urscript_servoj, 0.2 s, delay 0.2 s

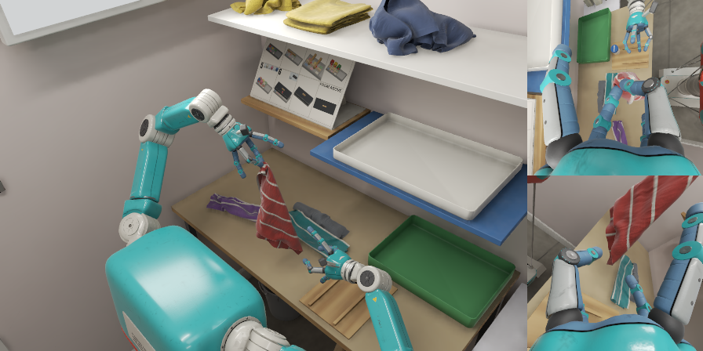R joints 42 66 -26 123 -50 47 -138, 391 -123 206, 0 97 -26, 100 0 0, 50, tips 0 -32 123, 96 0 108, 0 32 123, -93 0 111. L joints 127 62 -57 100 -59 79 -58, 375 55 472, 33 -58 -75, -79 -60 11, 0, tips 0 18 122, 75 0 122, 0 5 122, -75 0 122. Torso joints 303. Base. Camera -256 -722 1153, 51 62 -59, 73 -68 -8
servoj([0.7318, 1.1581, -0.4471, 2.1422, -0.8706, 0.8198, -2.4135]) # right
rq_move(153) # right
set_thumb([0.000, -0.032, 0.123]) # right
set_index([0.096, 0.000, 0.108]) # right
set_middle([0.000, 0.032, 0.123]) # right
set_ring([-0.093, 0.000, 0.111]) # right
servoj([2.2191, 1.0805, -0.9903, 1.7378, -1.0352, 1.3805, -1.0203]) # left
rq_move(255) # left
set_thumb([0.000, 0.018, 0.122]) # left
set_index([0.075, 0.000, 0.122]) # left
set_middle([0.000, 0.005, 0.122]) # left
set_ring([-0.075, 0.000, 0.122]) # left
set_torso([0.303])
set_base([0.000, 0.000, 0.0000])

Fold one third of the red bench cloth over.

rq_move(152) # right
set_index([0.096, 0.000, 0.109]) # right
set_ring([-0.096, 0.000, 0.109]) # right
servoj([2.1973, 1.0480, -0.9449, 1.7040, -1.0418, 1.4503, -1.3095]) # left
set_thumb([0.000, 0.003, 0.114]) # left
set_middle([0.000, 0.025, 0.107]) # left
set_ring([-0.076, 0.000, 0.122]) # left
